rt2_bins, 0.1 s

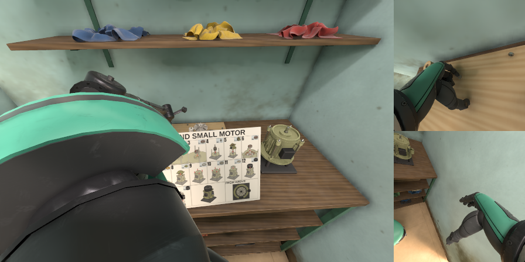R 259 -376 481, 0 0 -100, 99 14 0, 96, tips 15 -12 123, 21 106 124, 4 106 125, -13 107 122, -28 104 102. L 268 748 24, 0 -2 -100, 0 -100 2, 46, tips 15 -4 123, 15 -88 124, 7 -43 74, -10 -40 66, -21 -39 59. Base. Head 57 39. Camera 49 72 587, 42 65 -63, 84 -55 -1

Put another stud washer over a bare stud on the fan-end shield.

0 128 128 128 128 128 128 0 128 128 128 128 128 128 128 128 128 128 128 128 128 128 128 129 130 134 129 128 123 149 128 124 124 128 131 122 128 128 128 128 128 128 128 128 128 128 128 128 128 128
